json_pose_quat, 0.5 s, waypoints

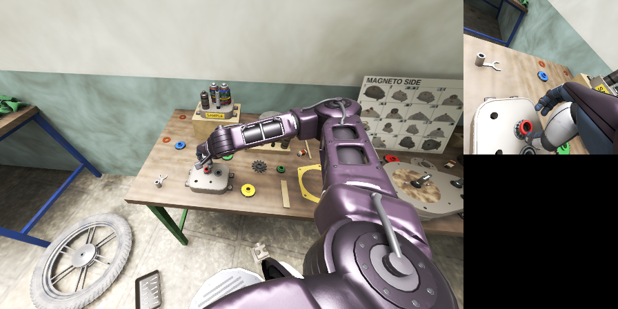R 488 -131 88, 1 3 -100, 99 15 1, 34, tips 12 16 104, 20 62 105, 5 63 105, -8 34 56, -17 33 50. Base. Head -29 49. Camera 120 -38 557, 58 -31 -75, -48 -88 0
{"arm": {"position": [0.488, -0.131, 0.088], "rotation": [0.008, -0.651, -0.759, -0.015], "gripper": 0.034, "thumb": [0.012, 0.016, 0.104], "index": [0.020, 0.062, 0.105], "middle": [0.005, 0.063, 0.105], "ring": [-0.008, 0.034, 0.056], "little": [-0.017, 0.033, 0.050]}, "base": [0.000, 0.000, 0.000], "head": [-0.497, 0.849]}

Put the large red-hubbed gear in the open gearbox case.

{"arm": {"position": [0.488, -0.132, 0.088]}, "base": [-0.042, -0.076, -0.028]}
